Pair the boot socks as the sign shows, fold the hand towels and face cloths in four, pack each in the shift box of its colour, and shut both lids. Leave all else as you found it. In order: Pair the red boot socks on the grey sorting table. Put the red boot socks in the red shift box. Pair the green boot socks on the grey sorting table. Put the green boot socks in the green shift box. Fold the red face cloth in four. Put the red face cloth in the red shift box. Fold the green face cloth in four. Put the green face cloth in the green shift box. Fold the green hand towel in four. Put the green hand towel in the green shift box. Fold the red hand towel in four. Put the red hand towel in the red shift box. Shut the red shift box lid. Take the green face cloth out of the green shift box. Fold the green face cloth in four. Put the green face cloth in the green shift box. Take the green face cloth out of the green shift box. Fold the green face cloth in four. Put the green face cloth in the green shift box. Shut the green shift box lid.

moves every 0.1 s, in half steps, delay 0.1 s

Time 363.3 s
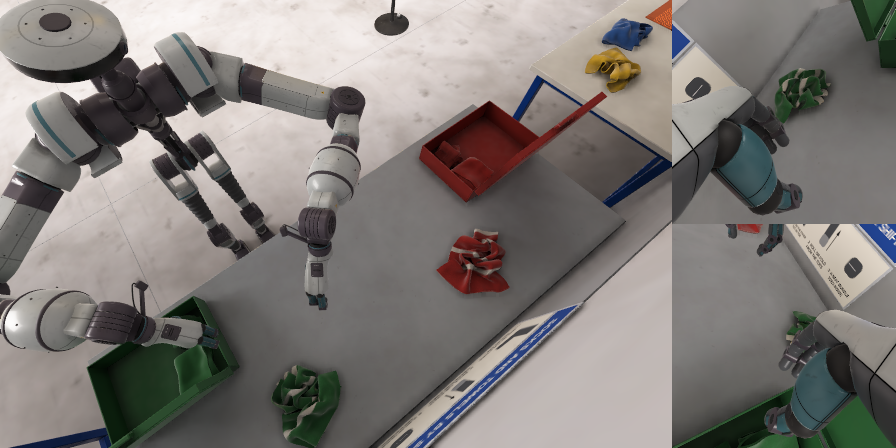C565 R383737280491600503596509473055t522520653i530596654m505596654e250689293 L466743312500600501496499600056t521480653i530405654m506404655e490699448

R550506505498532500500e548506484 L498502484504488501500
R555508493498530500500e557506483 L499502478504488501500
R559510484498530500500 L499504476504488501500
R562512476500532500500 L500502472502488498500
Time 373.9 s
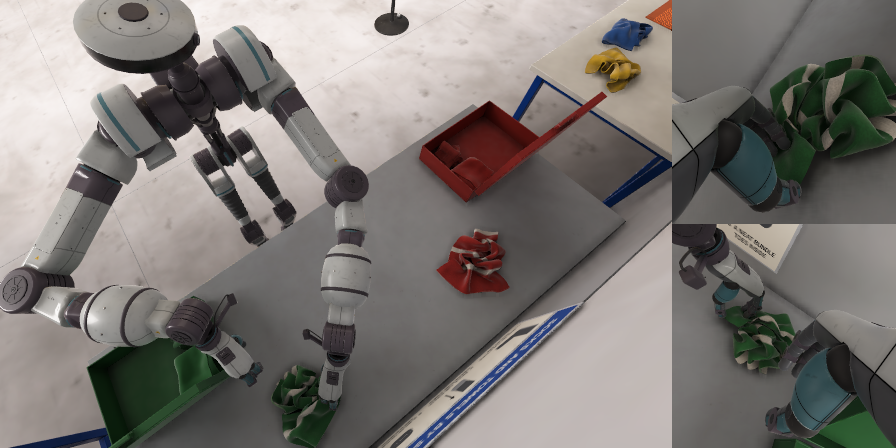C565 R417745264495600507559509419055t522520653i530596654m505596654e289691299 L474784245500600497513503599045t521475653i530409655m506410655e490715384

hold
Li501500500
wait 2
L500506500t500496500i500503500m501503500
Lt500495500i500505500m501505500
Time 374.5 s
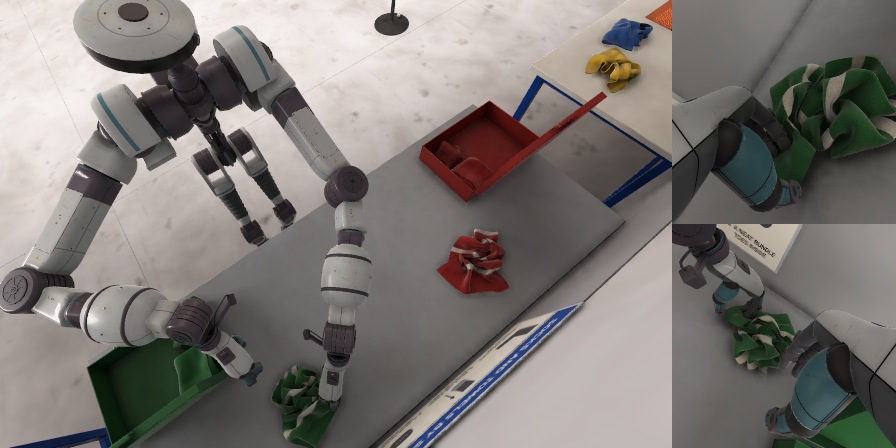C565 R417745264495600507559509419055t522520653i530596654m505596654e289691299 L474784245500600497513503599045t521475653i530410655m505410654e489715384

L500508498
L500508498t500496500i500505500m500505500
Lt500496500i500505500m500505500
L500508500t500496500i500505500m500505500
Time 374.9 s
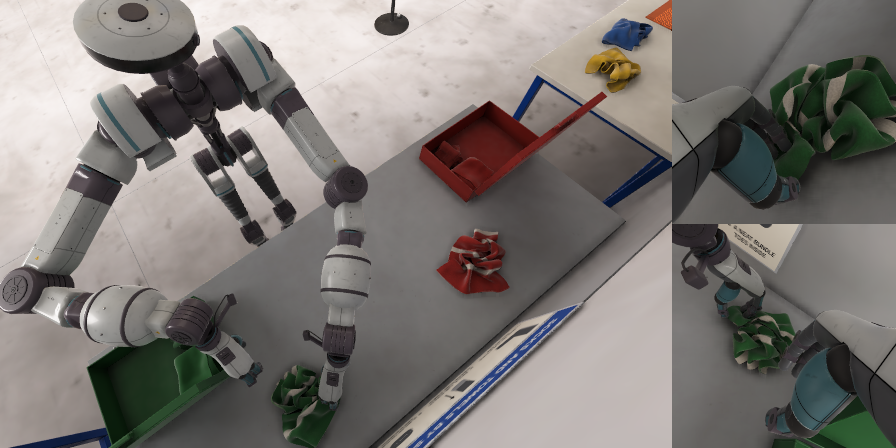C565 R417745264495600507559509419055t522520653i530596654m505596654e289691299 L474784244500600497513503599034t521469653i530414655m506415655e489715383

L500508498t500496500i500506500m500505500
Lt500496500i500506500m500506500
L500508500t500496500i500506500m500506500
L500508500t500496500i500507500m500506500
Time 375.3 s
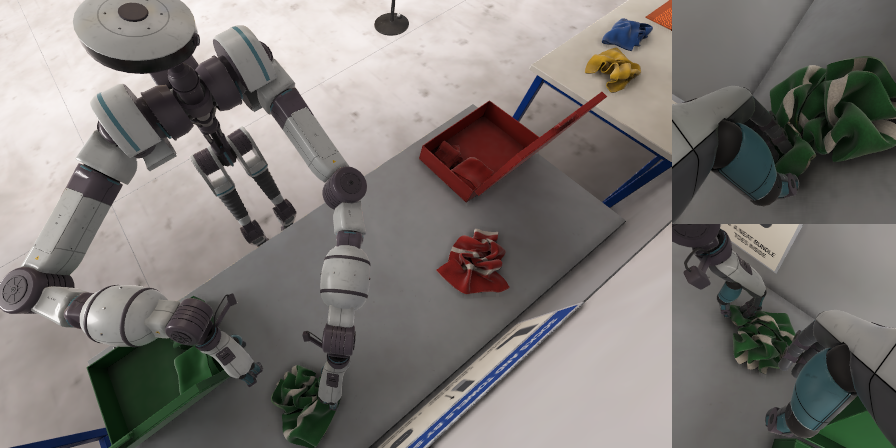C565 R417745264495600507559509419055t522520653i530596654m505596654e289691299 L474784244499600497513503599026t521465653i530418655m506420655e488715383

L500508500t500496500i500507499m500506499
L500508498t500496500i500508499m500506499
Lt500495500i500502499m500506499
Lt500494500m500505500
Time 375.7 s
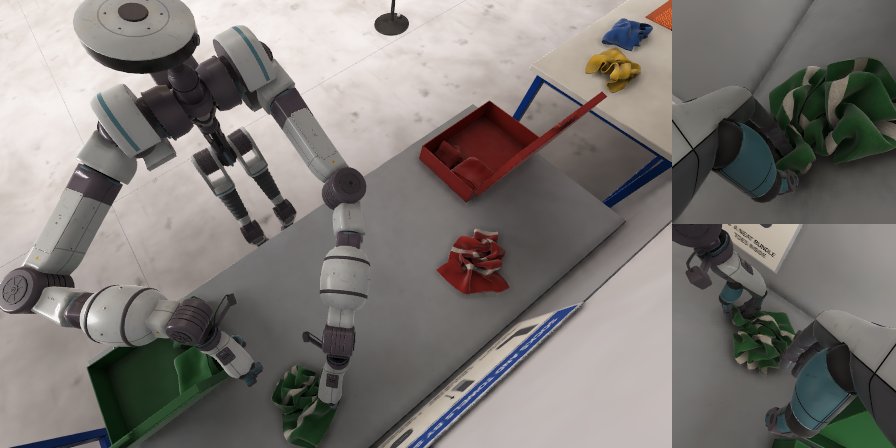C565 R417745264495600507559509419055t522520653i530596654m505596654e289691299 L474784243500600497513503599017t521462654i530423655m506426655e487714382

L500508500t500493500m500505500
L500508498t500497499i500501500m500506500
Lm500507499
Lt500495499m500502499
